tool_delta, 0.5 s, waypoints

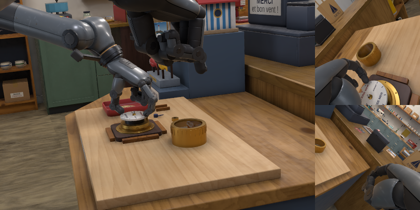R 8 110 523, 7 100 5, 81 -8 59, 0, tips 35 77 95, 30 110 120, 6 40 65, -13 38 60. L -75 288 999, -1 100 0, -94 -1 35, 36, tips 17 -11 113, 27 -81 113, 6 -45 64, -13 -42 57. Camera 1195, -2 26 96, 100 7 0

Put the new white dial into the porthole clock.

R500500500t500500500i500500500m500500500r500499501 L500500504500500500485t502495500i499506499m500500501r500501500
